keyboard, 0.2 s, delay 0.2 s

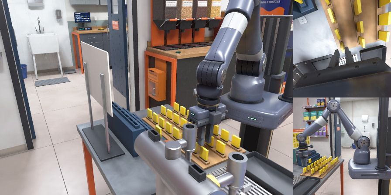R 182 393 641, -1 100 1, 88 0 48, 20. Base. Camera 1281, 0 35 94, 100 1 0

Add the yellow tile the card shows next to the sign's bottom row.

-
